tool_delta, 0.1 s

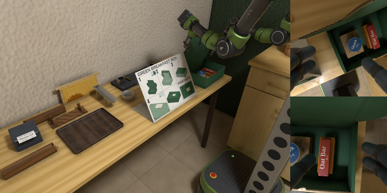R 508 605 1479, -32 91 27, 59 -3 81, 66, tips 0 -42 145, 12 40 147, -12 42 146. L 315 509 1333, 7 96 28, 94 -16 31, 66, tips 0 43 146, 12 -41 147, -12 -41 147. Base. Camera 794, 0 56 83, 100 0 0

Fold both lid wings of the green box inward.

R537533453503517480501t500500500i500500500m500499500 L501500500500500500499t500500500i500500500m500500500 B500500500
